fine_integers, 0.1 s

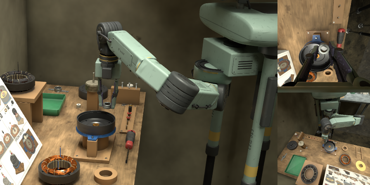R 573 -93 155, -1 -1 -100, -92 39 0, 30. Base. Camera 994 1333 768, -33 -87 -36, -94 33 6
57348,-9347,15508,17295,-26115,15,2986,0,0,0

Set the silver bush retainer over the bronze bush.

60929,-6313,14937,17330,-26183,-14,0,6,-12,-1
